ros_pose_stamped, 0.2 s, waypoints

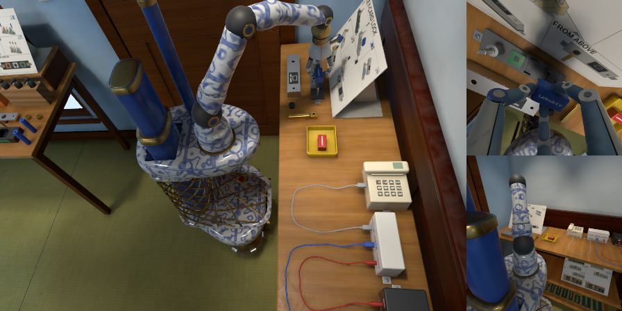R 475 274 109, 1 0 -100, 2 -100 0, 33, tips 0 -24 146, 21 12 146, -22 12 146. Base. Camera 362 -739 1097, -18 52 -84, 98 8 -16
pose: {position: {x: 0.4752, y: 0.2741, z: 0.1093}, orientation: {x: 1.000, y: 0.009, z: 0.003, w: 0.002}}
gripper: {position: 0.0326}
thumb: {thumb_x: 0.0000, thumb_y: -0.0237, thumb_z: 0.1462}
index: {index_x: 0.0212, index_y: 0.0122, index_z: 0.1465}
middle: {middle_x: -0.0216, middle_y: 0.0120, middle_z: 0.1464}
base: {forward: 0.0000, left: 0.0000, turn_left: 0.000}

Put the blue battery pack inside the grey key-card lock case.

pose: {position: {x: 0.4742, y: 0.3057, z: 0.0699}, orientation: {x: 1.000, y: 0.001, z: 0.005, w: -0.001}}
gripper: {position: 0.0178}
thumb: {thumb_x: 0.0000, thumb_y: -0.0143, thumb_z: 0.1426}
index: {index_x: 0.0065, index_y: 0.0059, index_z: 0.1405}
middle: {middle_x: -0.0066, middle_y: 0.0060, middle_z: 0.1404}
base: {forward: 0.0002, left: 0.0004, turn_left: 0.000}
